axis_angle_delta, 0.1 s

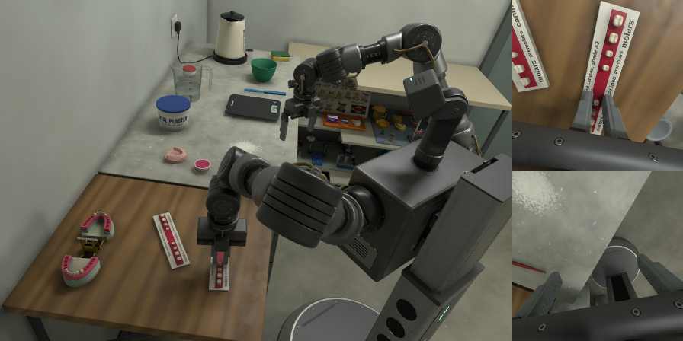R 453 60 121, 0 0 -100, 0 -100 0, 110. L 197 503 28, 0 0 -100, -54 -84 0, 16. Base. Camera -297 838 774, 61 -51 -61, -58 -81 10

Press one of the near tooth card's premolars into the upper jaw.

right position: 0.0 0.1 0.0
left position: 0.0 0.1 -0.1; rotation: -0.32 -0.94 -0.07 0.1
base: 0.0 0.0 0.0
